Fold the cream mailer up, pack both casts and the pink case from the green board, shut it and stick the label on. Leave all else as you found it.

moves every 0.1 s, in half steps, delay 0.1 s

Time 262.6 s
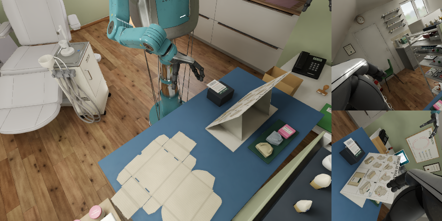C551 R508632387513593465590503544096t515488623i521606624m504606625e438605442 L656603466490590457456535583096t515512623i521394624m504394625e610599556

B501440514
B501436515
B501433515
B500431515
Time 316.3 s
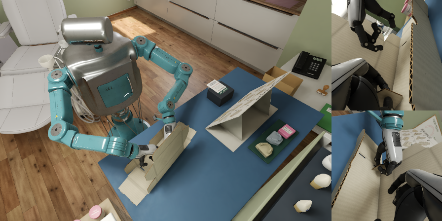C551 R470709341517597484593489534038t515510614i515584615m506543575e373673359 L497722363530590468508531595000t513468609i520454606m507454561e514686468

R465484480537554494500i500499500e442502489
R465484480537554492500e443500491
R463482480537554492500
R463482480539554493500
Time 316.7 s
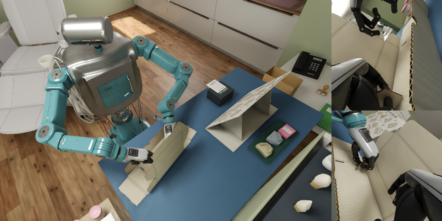C551 R462704338520598502598480491038t515510614i515583615m506543575e361672357 L497722363530590468508531595000t513468609i520454606m507454561e514686468

R468484482536552494500
R480492486524532495500
R495500495510512499500
R504504498
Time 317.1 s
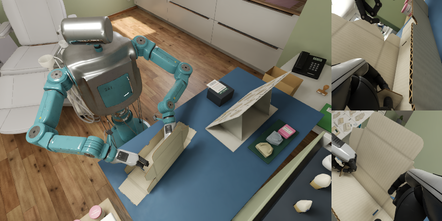C551 R457701336526596514591480464038t515510614i515583615m506543575e354672357 L497722363530590468508531595000t513468609i520454606m507454561e514686468

R504504498
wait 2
R504506496
R505508493
hold
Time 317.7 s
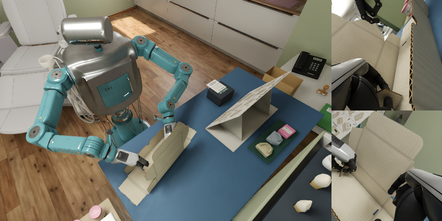C551 R457701336525596514591481464038t515510614i515583615m506543575e355672357 L497722363530590468508531595000t513468609i520454606m507454561e514686468

hold
hold
R491510495502506500500
R481514494502512502500
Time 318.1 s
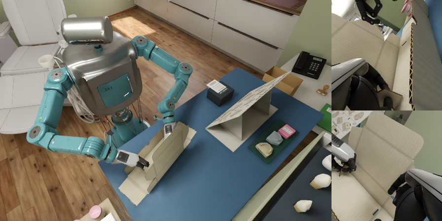C551 R456702336526596514591481463038t516510614i515583615m506543575e354672357 L497722363530590468508531595000t513468609i520454606m507454561e514686468

R475516493502516502500
R475514495502516502500
R475514495502516502500
R475516495502516504500
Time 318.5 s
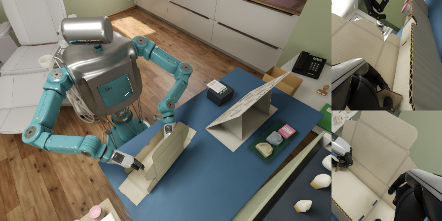C551 R451705335526596512586482453038t516510614i515583615m506543575e347673357 L497722363530590468508531595000t513468609i520454606m507454561e514686468

R475516493504516504500
R475516493504516502500
R477514495502516502500
R477514495502514502500
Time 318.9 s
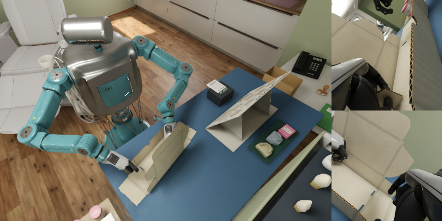C551 R445707335526596511580484442038t515510614i515583615m506543575e342673358 L497722363530590468508531595000t513468609i520454606m507454561e514686468

R477522495502514502500
R481532494502512502500
R495546493502508502500e496510502
R511558487
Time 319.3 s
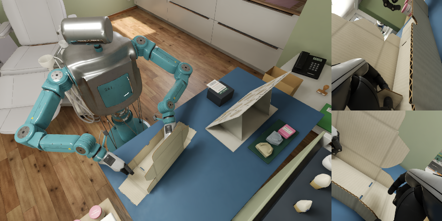C551 R441713334526596510575486435038t515510614i515583615m506543575e339675359 L497722363530590468508531595000t513468609i520454606m507454561e514686468

R536546478
R555524469
R567508472
R570504482t500500501
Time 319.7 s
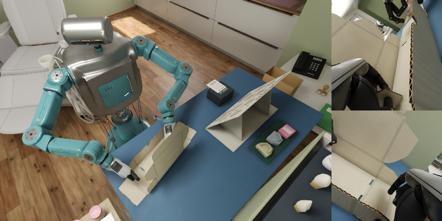C551 R450719329526596510575486435038t515510614i515583615m506543575e349678358 L497722363530590468508531595000t513468609i520454606m507454561e514686468

R571504504
R566504526
R554504544
R538504552e524502501
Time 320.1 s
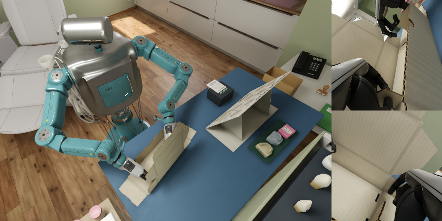C551 R463719334526596510575486435039t514510614i515583615m506543575e361679359 L497722363530590468508531595000t513468609i520454606m507454561e514686468

R519504554
R503504546
R496502496t502500500
R495500442t502500500
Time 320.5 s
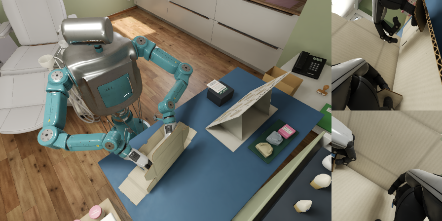C551 R464719341526596510575486435038t515511615i515583615m506543575e361680359 L497722363530590468509531595000t513468609i520454606m507454561e514686468

R479500412t501500499
R461502410
R449508413t499499500
R456512417
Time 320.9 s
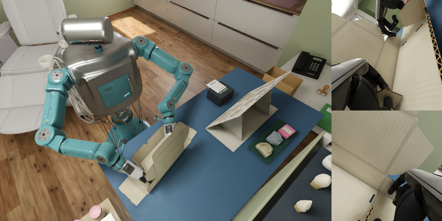C551 R457719324526596510575486435038t516511614i515583615m506543575e358678358 L497722363530590468509531595000t513468609i520454606m507454561e514686468

R495514424
R533512438
R548510480e559492507
R537512522
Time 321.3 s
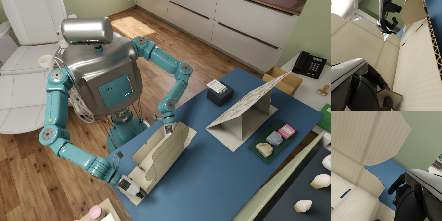C551 R460721313526596511575487435038t515510614i515583615m506543575e367677359 L497722363530590468509531595000t513468609i520454606m507454561e514686468

R503510544
R474512549
R478510553
R503510560
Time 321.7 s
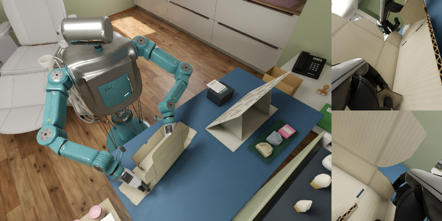C551 R458722323526596509575486435039t515510614i515584615m506543575e359679359 L497722363530590468508531595000t513468609i520454606m507454561e514686468

R529508561
R544508563
R551508560
R549504557e537502504
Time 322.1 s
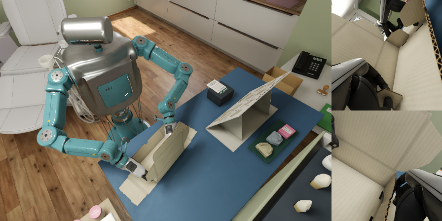C551 R463723333526596508573486434039t515510614i514584615m506543574e361681359 L498722363530590469508530595000t513468609i520453607m507454561e514686469

R526488533
R491466491t501500500 L496530498
R472440471i502500500
R469432477i501500500
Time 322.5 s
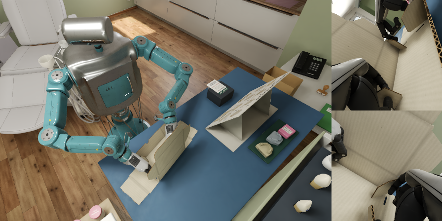C551 R463716335527596509575486435038t515510614i515583615m506543574e360677358 L498722363530590469507531595000t513468609i520453607m507454561e514686469

R469444508
R464466535i499501500
R456488556
R458508567e452500502
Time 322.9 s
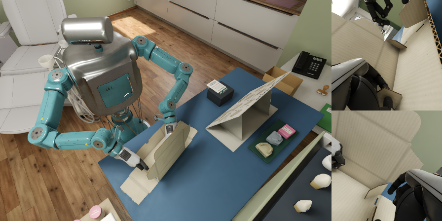C551 R455708341527596509575485435038t515510614i515583615m506543574e352674357 L498722363530590469507531595000t513468609i520453607m507454561e514686469

R474532551
R495548525
R516540498
R532520480
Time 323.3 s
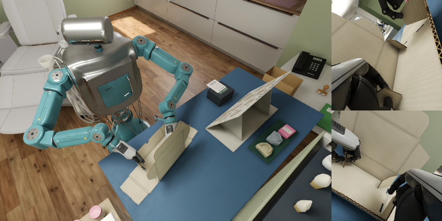C551 R453715348526596509575486435038t515510614i515584615m506543574e349677358 L498722363530590469507531595000t513468609i520453607m507454561e514686469

R539506469
R535500470
R512494484
R488484499
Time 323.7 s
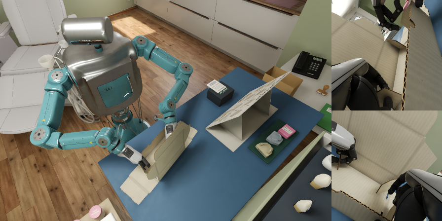C551 R459714344526596510575486435039t515510614i515584615m506543574e355677358 L498722363530590469507531595000t513468609i520453607m507454561e514686469

R478462501
R483448494
R491462493
R498486496
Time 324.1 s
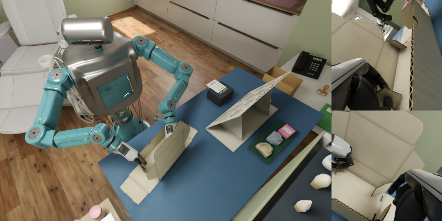C551 R455706344527596509575486435039t515510614i515584615m506543574e351673357 L498722363530590469507531595000t513468609i520453607m507454561e514686469

hold
hold
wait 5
R489494479502524504500
R479488460505548505500e506484497
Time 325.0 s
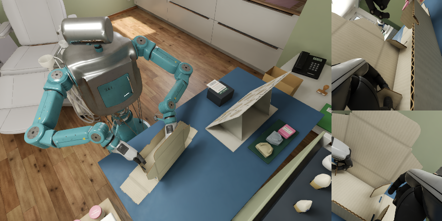C551 R454705344526596509574486434039t515510614i515584615m506543574e351673357 L498722363530590469507531595000t513468609i520453607m507454561e514686469

R474484451505560505500e512480497
R474486451507560507500
R476488450509558505500
R478494452511558505500
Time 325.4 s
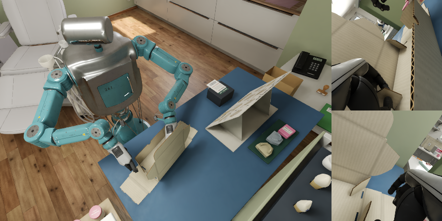C551 R449702334525597503541492409039t515510614i515584615m506543574e355670356 L498722363530590469507531595000t513468609i520453607m507454561e514686469

R482504454514556502500
R489512455518554498500
R493524455523550493500
R495532456527550489500
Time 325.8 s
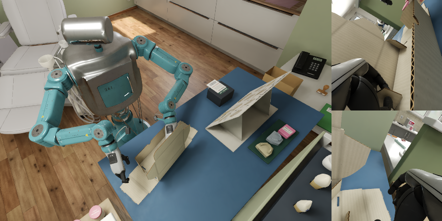C551 R445702325527596504502504400039t515510614i515584615m506543574e361670357 L498722363530590469507531595000t513468609i520453607m507454561e514686469

R495538458529548487500e525508503
R497542460531548486500
R497542460531546486500
R500546466527542487500
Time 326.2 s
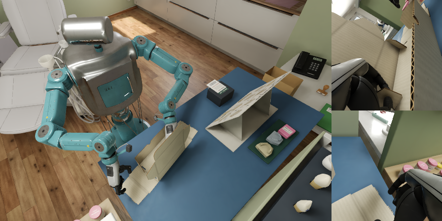C551 R445710317539591514469527409039t515510614i515584615m506543574e367673358 L498722363530590469507531595000t513468609i520453607m507454561e514686469

R501552478517528490500
R503556490509514495500
R504548496504506500500
R502538498
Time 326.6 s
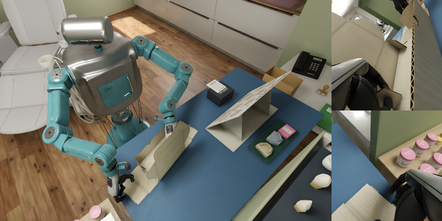C551 R445720313547587516455539420039t515510614i515584615m506543574e369677360 L498722363530590469507531595000t513468609i520453607m507454561e514686469

R502522498
hold
hold
hold
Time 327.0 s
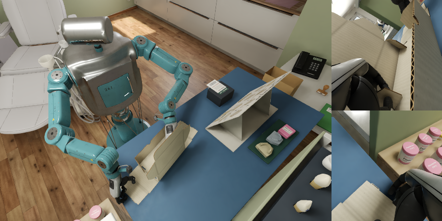C551 R445723314547587516455539420038t515510614i515583615m506543574e369678360 L498722363530590469507531595000t513468609i520453607m507454561e514686469

R506504501
R511504507500498498500
R513504511
R511504509
R509504505
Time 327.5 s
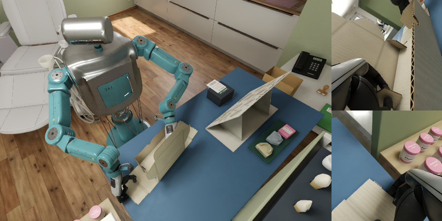C551 R447723315547587516456539419039t515510614i515584615m506543574e370679360 L498722363530590469507531595000t513468609i520453607m507454561e514686469

hold
R506500501i501498501
R506494501
R508482503
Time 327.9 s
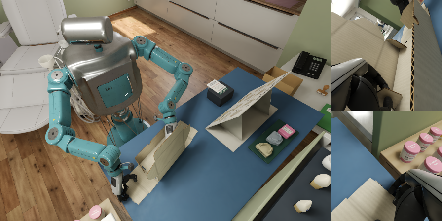C551 R447722316547587516455539419040t515510614i515586615m506543574e370678360 L498722363530590469507531595000t513468609i520453607m507454561e514686469

R509474505i501496500
R511470507i501495500
R513474509i501493499
R513482507i500492499
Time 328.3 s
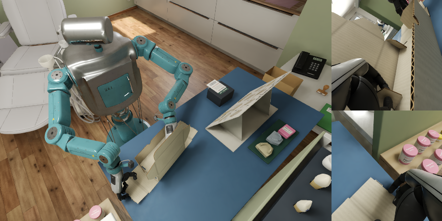C551 R448717317547587515455539419041t515510614i515588616m506543574e371676360 L498722363530590469507531595000t513468609i520453607m507454561e514686469

Ri500491499e502490498
Ri500491499
Ri501490499
R511500505i501490499
